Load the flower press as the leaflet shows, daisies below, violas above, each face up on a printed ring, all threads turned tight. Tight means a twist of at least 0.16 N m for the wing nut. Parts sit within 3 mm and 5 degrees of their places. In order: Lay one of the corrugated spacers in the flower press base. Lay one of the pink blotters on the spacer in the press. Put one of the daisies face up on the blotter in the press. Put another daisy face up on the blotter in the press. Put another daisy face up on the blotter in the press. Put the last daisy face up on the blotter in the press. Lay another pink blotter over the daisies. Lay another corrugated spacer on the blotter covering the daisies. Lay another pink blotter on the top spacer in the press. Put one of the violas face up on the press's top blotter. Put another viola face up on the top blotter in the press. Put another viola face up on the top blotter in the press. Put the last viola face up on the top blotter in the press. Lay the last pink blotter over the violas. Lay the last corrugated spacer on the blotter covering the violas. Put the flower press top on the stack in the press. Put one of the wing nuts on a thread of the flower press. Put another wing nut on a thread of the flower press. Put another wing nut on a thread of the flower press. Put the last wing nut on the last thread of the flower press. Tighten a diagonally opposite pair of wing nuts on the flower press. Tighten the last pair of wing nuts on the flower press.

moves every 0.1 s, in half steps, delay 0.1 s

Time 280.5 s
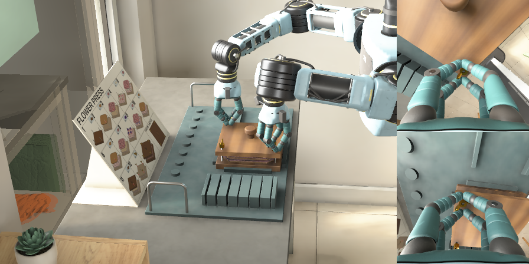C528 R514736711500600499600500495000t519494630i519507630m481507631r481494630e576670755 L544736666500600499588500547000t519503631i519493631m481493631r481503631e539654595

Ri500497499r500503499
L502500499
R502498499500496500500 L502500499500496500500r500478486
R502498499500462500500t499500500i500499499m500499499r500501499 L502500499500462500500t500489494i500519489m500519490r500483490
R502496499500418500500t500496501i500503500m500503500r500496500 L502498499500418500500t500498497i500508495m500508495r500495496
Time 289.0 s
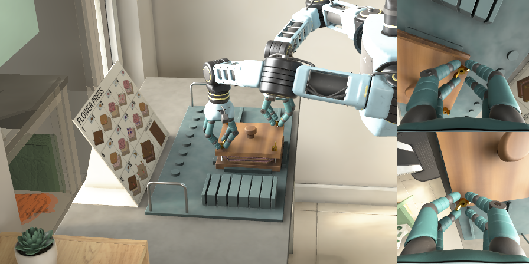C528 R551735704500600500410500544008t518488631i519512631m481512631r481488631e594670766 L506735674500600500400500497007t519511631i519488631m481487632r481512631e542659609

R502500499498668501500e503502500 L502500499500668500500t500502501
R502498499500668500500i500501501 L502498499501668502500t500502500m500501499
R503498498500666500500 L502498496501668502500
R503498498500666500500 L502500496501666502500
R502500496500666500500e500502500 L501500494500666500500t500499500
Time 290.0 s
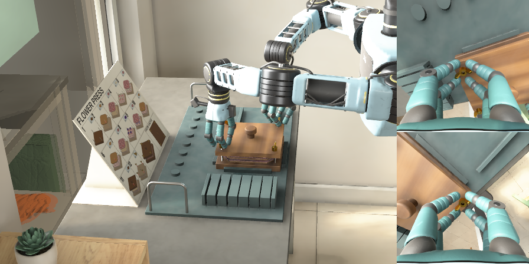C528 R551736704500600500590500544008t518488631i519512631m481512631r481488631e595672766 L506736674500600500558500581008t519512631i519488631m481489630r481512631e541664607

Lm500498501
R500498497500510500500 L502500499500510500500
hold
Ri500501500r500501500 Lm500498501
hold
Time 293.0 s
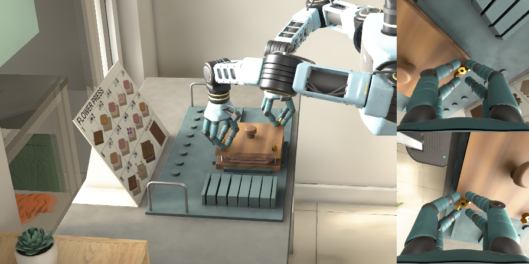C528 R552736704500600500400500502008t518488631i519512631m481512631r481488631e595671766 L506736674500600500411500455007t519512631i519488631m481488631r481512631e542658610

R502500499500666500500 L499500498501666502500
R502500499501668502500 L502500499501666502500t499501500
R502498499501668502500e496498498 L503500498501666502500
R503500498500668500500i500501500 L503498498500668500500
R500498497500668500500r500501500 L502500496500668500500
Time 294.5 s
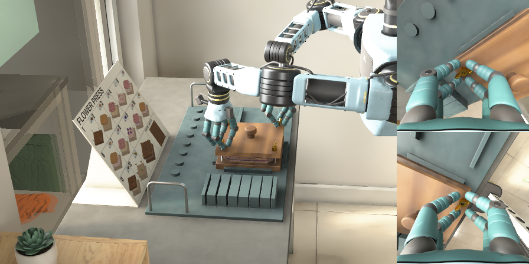C528 R551736704500600500597500526008t518488631i519512631m481512631r481488631e595673766 L506736674500600500573500568008t518513631i519488631m481490631r481512631e541664607

Lm500497501
R503496498500492500500 L502496496501492502500m500497501
R503486498500452500500 L502484496501452502500m500497501
R503474498500404500500 L502472496500404500500m500497501
R502468499501366502500 L502466496500366500500
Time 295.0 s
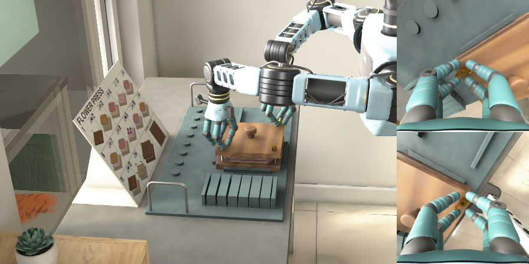C528 R551735704500600499593500536008t518488631i519513631m481512631r481488631e595673766 L506735674500600500565500576008t518513631i519488631m481487631r481512631e541663607

R503470498501348502500e497484500 L504470495502348499500m500501500
R502480499501342502500 L503480498500342500500
R502488499502340499500i500499500 L503490498502340499500
R502494499502340499500 L502496499500338500500
R502498499500338500500 L502498499500338500500e506486511
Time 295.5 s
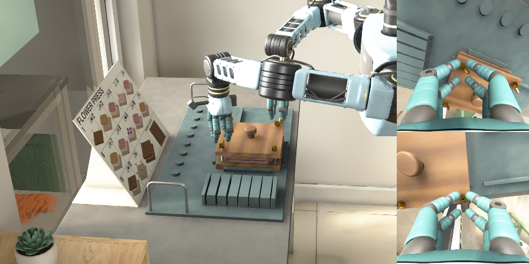C528 R552730704500600500519500598008t518488631i519512631m481512631r481488631e595671766 L506731674500600500470500596008t518513631i519488631m481488632r481512631e541660607

R502498499500338500500 L503498498500338500500
R502500499500338500500 L503498498500340500500
R502500499500338500500 L503498498502340499500
R500500497500340500500e497494500 L502498496502340499500
R500498497500340500500 L502498496502338499500
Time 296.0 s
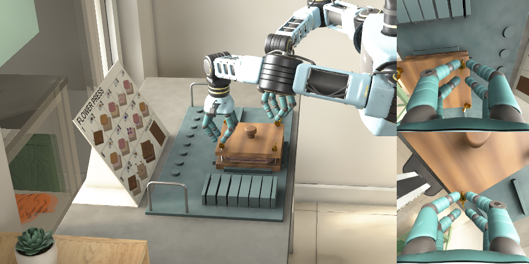C528 R552731704500600500422500562008t518488631i519512631m481512631r481488631e595671766 L506731674500600500402500519008t518513631i519488631m481488631r481512631e542657608

R500498497500340500500 L502498496500338500500
R503498498500338500500 L502498499500338500500
R503502498500346500500 L502502499500346500500
R503520498500386500500 L502518499500386500500
R502536499500440500500 L503536498500440500500
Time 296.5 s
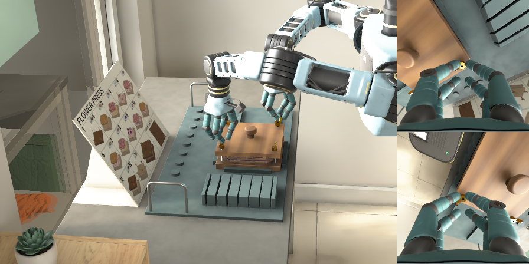C528 R552731704500600500407500462008t518488631i519512631m481512631r481488631e595670766 L506731674500600500436500423008t518513631i519488631m481488631r481512631e542654609

R502534499502508499500 L502536496500508500500
R502522499500564500500e495502496 L502522496500566500500
R502508496500612500500 L502508496500612500500e497514500
R502502496501642502500 L503500498500642500500e499510498
R503498498500658500500 L503498498500656500500
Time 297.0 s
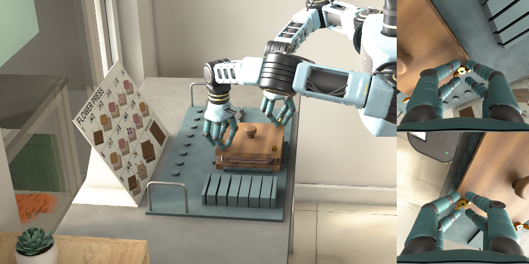C528 R551736704500600500402500481007t518488631i519512631m481512631r481488631e595671766 L506736673500600500422500437008t518512631i519488631m481488631r481512631e542657609

R502500499500664500500i500501500r500499500 L502500499500664500500
R502498499500666500500 L502500499500666500500
R502500499500666500500 L502500499500668500500
R503500498501666502500 L500500497501668502500t501500501
R502498499501668502500 L500500497501666502500t501500500m500500499
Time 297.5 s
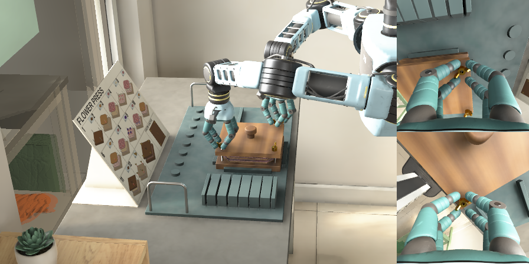C528 R551736704500600500438500579008t518488631i519512631m481512631r481488631e595672766 L506736674500600500409500541008t518512631i519488631m481488631r481512631e542660609

R502498499501668502500i500501501 L502500496501666502500
R500498497500668500500 L502500496500666500500
R502500496500668500500e500502500 L501498494500668500500
R502500496500666500500 L499498496500668500500t499500500
R502500499500666500500 L500498497501668502500
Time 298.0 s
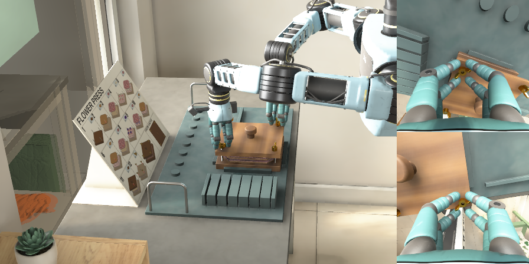C528 R551736704500600500545500589008t518488631i519512631m481512631r481488631e595673766 L506736674500600500497500600008t519512631i519488631m481488630r481512631e541662607

R502500499500658500500 L500500497501658502500
R502500499500618500500 L503500498501618502500m500499501
R502498499500570500500 L500498497
L500498497500530500500
Ri500501500
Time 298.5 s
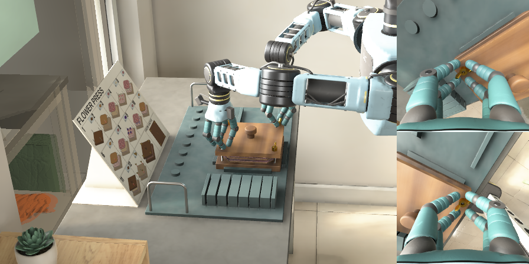C528 R551736704500600500596500527008t518488631i519512631m481512631r481488631e596674766 L506736673500600500572500569008t518512631i519488631m481489631r481512631e541664607

Lm500498501
Rr500501500
hold
R500498497500492500500 L502496499500492500500
R500486497500452500500 L502486499500452500500
R502474496500404500500e496486501 L503474500500404500500
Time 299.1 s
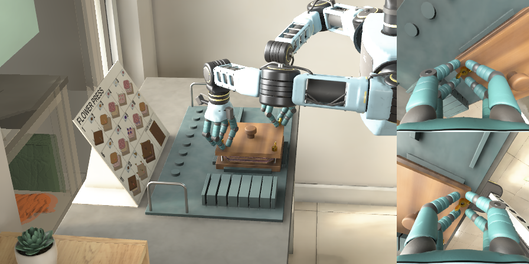C528 R551736704500600500597500526008t518488631i519512631m481512631r481488631e596674766 L506736673500600500573500568008t518512631i519488631m481488631r481512631e541664607

R503466498501366502500e497484500 L503468500500366500500
R503470498501348502500i500499500e497486500 L503470498500348500500
R503480498500342500500e497490500 L503480498500342500500m500501500
R502490499500340500500e497492500 L503488498500340500500e505482506
R502496499500340500500r500499500 L502496499500340500500e506484511
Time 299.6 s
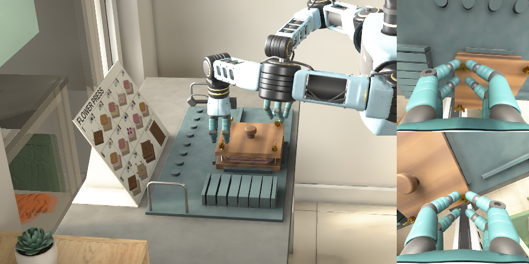C528 R552731704500600500549500587008t518488631i519512631m481512631r481488631e595672766 L506731674500600500502500600008t518512631i519488631m481487632r481512631e541660607

R502496499500340500500 L502496499500338500500
R502498499500338500500 L503498498500338500500
R500498497500338500500 L502498496500338500500
R500498497500338500500 L502498496500338500500
R500498497500338500500 L502498496500338500500
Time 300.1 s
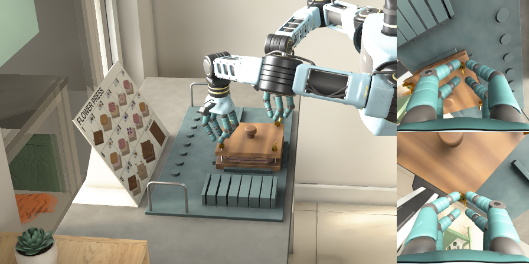C528 R552731704500600500446500584008t518488631i519512631m481512631r481488631e595671766 L506731674500600500413500549008t518512631i519488631m481488632r481512631e542657608

R502500499500338500500 L502498499500338500500
R502500499500338500500 L502498499500340500500
R502500499500340500500 L502498499500340500500
R502502499500348500500e497492500 L503502498502348499500
R503518498500388500500 L503518498502386499500
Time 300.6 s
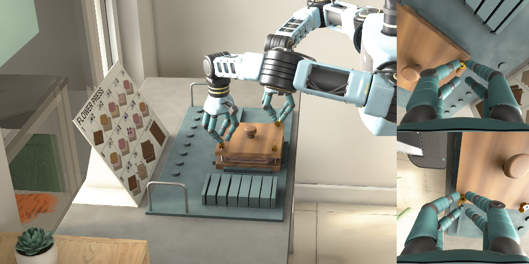C528 R551731704500600500400500491008t518488631i519512631m481512631r481488631e595671766 L506731674500600500416500446008t518512631i519488631m481488632r481512631e542655609

R502534499500440500500 L502536496500440500500
R500534497500508500500 L500536497500508500500
R502522499500564500500 L500524497500564500500
R503508498500612500500 L503510498501612502500
R503502498500640500500 L503502498501640502500
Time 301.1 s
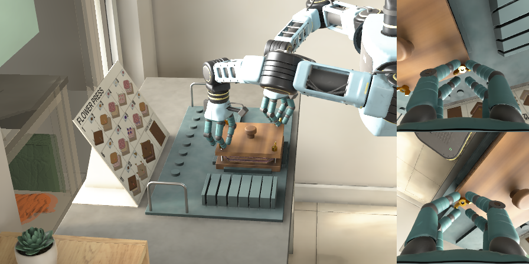C528 R551735704500600500409500458008t518488631i519512631m481512631r481488631e595672766 L506736674500600500440500420008t518512631i519488631m481488632r481512631e543657610

R503500498501656502500 L503500498501658502500e496512498
R500500497501664502500 L500500497500664500500
R500500497501666502500 L499498498500666500500
R502500499500668500500 L502498499500666500500t500501501
R502500499500668500500e500502500 L502500499501668502500m500500499
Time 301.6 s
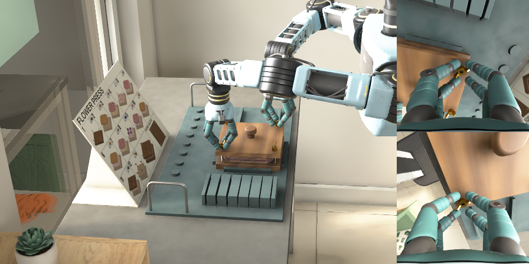C528 R551736704500600500416500554007t518488631i519512631m481512631r481488631e595673766 L506736674500600500400500508007t518511631i519488631m481488632r481512631e542659609

R502498499500668500500 L503500498501668502500
R503500498500668500500r500501500 L502500496501668502500
R503500498501666502500i500501499 L502498496500666503500
R503500498501666502500 L502498496500666500500
R502500499500666500500 L499498496500666500500
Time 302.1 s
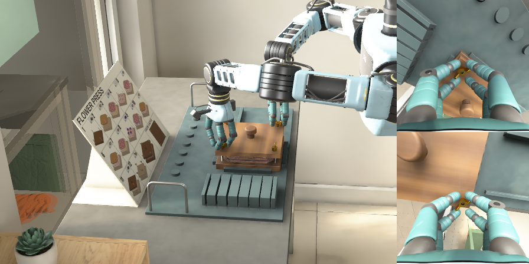C528 R551736704500600500513500599007t518488631i519511631m481512631r481488631e595674766 L506736674500600500464500593008t518512632i519488631m481488631r481512631e541662608

R500498497500668500500i500502500e497498500 L500498497500668500500t500500499
R502498499500660500500i500502501 L500498497501660502500
R500498497500618500500 L502500496501618502500
L500498497
R502498499500530500500 L500498497500528500500
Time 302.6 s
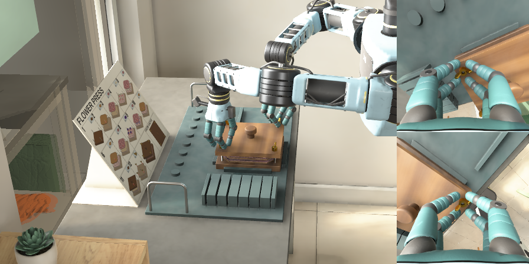C528 R551736704500600500593500537008t518488631i519512631m481512631r481488631e596674766 L506736674500600500564500576008t518512631i519488631m481489630r481512631e541664607

L502498499500510500500m500498501
Ri500500501
hold
Lm500498501
R502498496500492500500 L502498499500492500500
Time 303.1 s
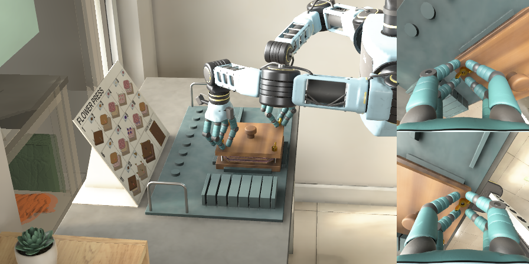C528 R551736704500600500597500525008t518488631i519513631m481512631r481488631e596674766 L506736674500600500574500568008t518512631i519488631m481488631r481512631e541664607

R502486496500452500500 L500486497500452500500
R502474496500404500500r500499500 L500474497500404500500e504474502
R502466499501366502500i500500499r500499500 L502468496500366500500e503472500
R502470499501348502500i500499499r500499500 L503470498500348500500m500501500e504474505
R502480499500342500500r500501500 L503478498500342500500e504482505
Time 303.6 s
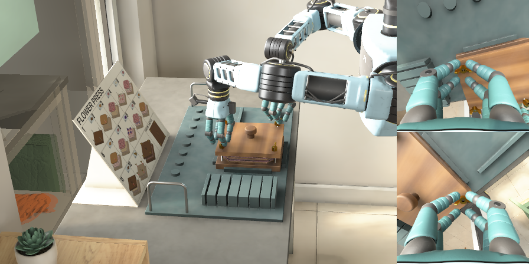C528 R551733704500600500574500567008t518488631i519513631m481512631r481488631e595673766 L506733674500600500534500594008t518512631i519488631m481487632r481512631e541661607

R502490499500340500500r500501500 L503488498500340500500e504488505
R502496499502338499500 L503494498500340500500e504490505
R502498499500338500500 L503498498502340499500
R503498498500338500500 L503498498500338500500
R503498498500338500500 L503498498500338500500
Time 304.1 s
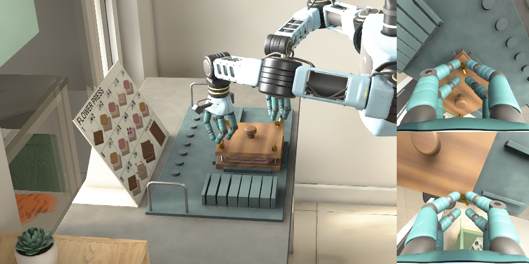C528 R551731704500600500476500597008t518488631i519512631m481512631r481488631e595672766 L506731674500600500433500574008t518512631i519488631m481488631r481512631e541658607

R503498498500338500500 L502498499500338500500
R502498499500340500500 L500500497500338500500
R500498497500340500500e497494500 L500498497500338500500e507486510
R500500497500340500500 L502498496500338500500
R500500497500338500500 L503498498502340499500
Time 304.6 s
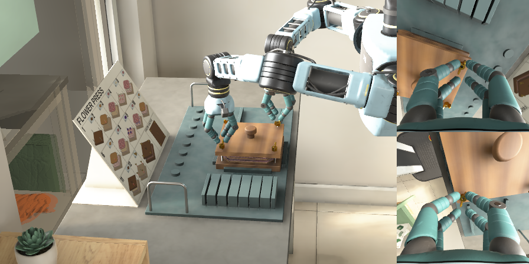C528 R552731704500600500403500524008t518488631i519512631m481512631r481488631e595672766 L506731674500600500403500475008t518512631i519488631m481488631r481512631e542656608

R502502499500346500500 L503502498502348499500
R502518499500386500500 L503518498500388500500
R502536499500440500500 L502536499500440500500
R502536499500508500500 L502536496500508500500e497530502
R502522499500564500500 L500524497500564500500e496530498
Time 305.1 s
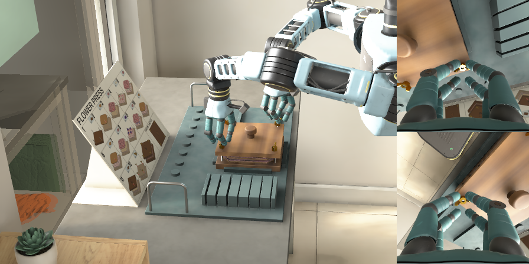C528 R551734704500600500415500448008t518488631i519512631m481512631r481488631e595672766 L506734674500600500449500414008t518512631i519488631m481488631r481512631e543655610

R502508496500612500500 L500508497501612502500e494522492
R502502496500642500500 L502502496501640502500e494520492
R503500498501658502500 L503498498501656502500
R502500499500664500500r500499500 L502500499500664500500t500500501
R502498499500666500500e499500498 L502500499500666500500
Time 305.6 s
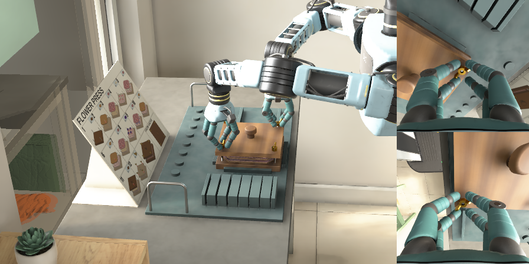C528 R551736704500600500403500524008t518488631i519512631m481512631r481489631e595673766 L506736673500600500403500475008t519512631i519488631m481488631r481512631e542659609

R502498499500666500500 L502500499498668501500
R502498499500666500500 L502500496500668503500
R503500498500668500500 L502498496501668502500t500501500m500500499
R502500496500668500500i500501501 L502500496500666500500
R502500496501668502500 L500498497500666500500
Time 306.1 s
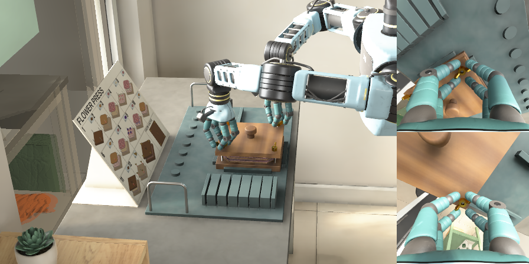C528 R551736704500600500479501598007t518488631i519511631m481512631r481488631e596674766 L506736674500600500435500576008t519512631i519488631m481488631r481512631e541662608

R502500496502666499500e497502500 L500498497500666500500
R502498499500666500500 L500498497501668502500
R502498499500668500500i500501500 L502500496501668502500
R502498499500660500500r500499500 L500498497501660502500
R503500498502618499500 L500498497500618500500
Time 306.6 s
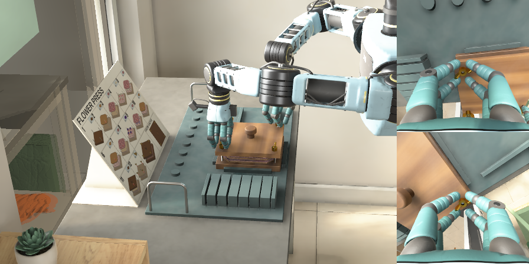C528 R551736704500600500579500561008t518488631i519512631m481512631r481488631e596675766 L506736674500600500541500591008t519513631i519488631m481489630r481512631e541664607

R500500497502568499500 Lm500499501
R500500497
hold
Lm500498501
hold
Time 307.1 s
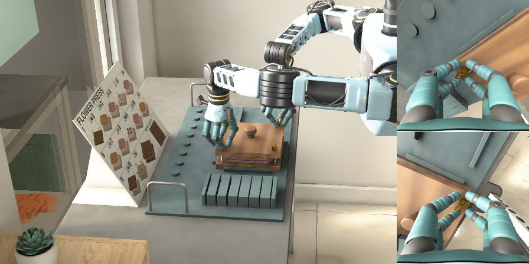C528 R551736704500600500597500525008t518488631i519512631m481512631r481487631e595676766 L506736674500600500573500568008t519513631i519488631m481489631r481512631e541665607

R502496499500492500500 L503498498500492500500
R502484499500452500500r500500501 L503486498500452500500
R502472499500406500500 L503474498500406500500
R503466498500368500500r500501500 L503468498500368500500
R503470498500348500500e498484501 L502470496500348500500e504474502
R502480496500342500500i500499500e496486501 L502478496500342500500m500501500
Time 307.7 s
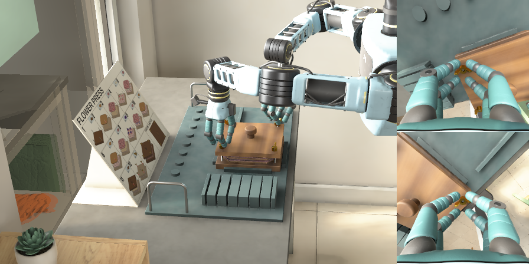C528 R551733704500600500581499559008t518488631i519513631m481512631r481487632e596675766 L506733674500600500543500590008t519513631i519488631m481487632r481512631e541663606

R500490497500340500500 L500488497500340500500
R502496499500340500500 L502494499500340500500
R502498499500338500500 L502498499500338500500
R502498499500338500500 L503498498500338500500
R502498499500338500500 L503498498500338500500
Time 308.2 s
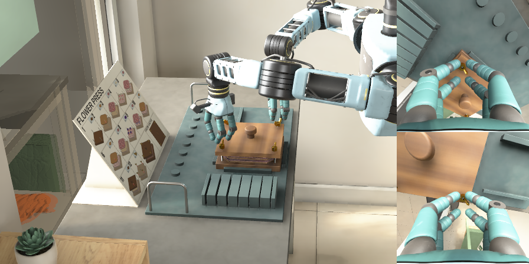C528 R551731704500600500487500599008t518488631i519512631m481512631r481488631e595673766 L506731674500600500442500581008t519513631i519488631m481488631r481512631e541659607

R503498498500338500500 L503498498500338500500
R503498498500338500500e501494502 L503498498500338500500
R502500499500340500500 L503498498500338500500
R500500497500340500500 L503498498500340500500
R500500497500340500500 L502500496502340499500e506484511
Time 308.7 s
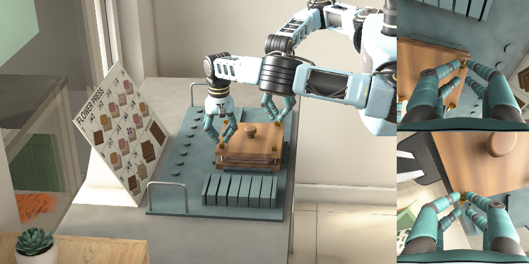C528 R552731704500600500406500534007t518488631i519512631m481512631r481488631e595672766 L506731674500600500401500486008t519513631i519488631m481488631r481512631e542657608

R500502497502346499500 L500502497500348500500
R502518499502386499500 L500518497500386500500
R502534499502440499500 L502534499500440500500
R502534499500508500500 L502534499500508500500
R503522498500564500500 L500522497501564502500
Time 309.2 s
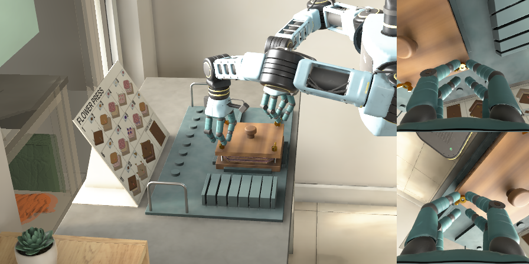C528 R551733704500600500414500448007t518488631i519512631m481512631r481488631e595673766 L506733674500600500449500414008t519513631i519488631m481488631r481512631e543655610

R502508496498612501500e500498500 L502510496501612502500
R503502498500640500500 L502502496501640502500
R503500498500658500500 L503500498500658500500
R502500499500664500500i500501500 L502500499500664500500
R502500499500666500500r500499500 L502500499500666500500
